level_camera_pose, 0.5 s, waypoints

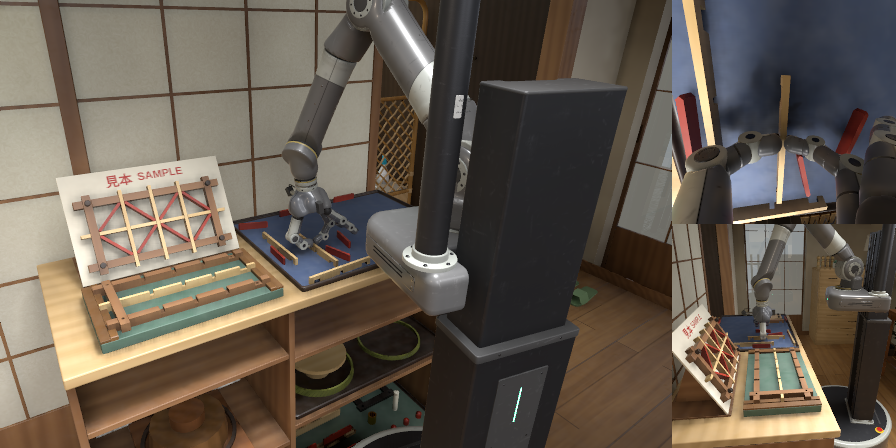R -47 607 1218, 11 99 8, 81 -14 57, 1, tips 0 -15 157, 30 119 162, 0 10 159, -30 121 160. Base. Camera 1432, 1 41 91, 100 -3 0
R488652555511599508581486557001t500500500i500500500m500500500r500500500 B500500500

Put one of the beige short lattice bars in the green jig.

R488650555511599508581486557000t500504499i500500499m500494498r500497502
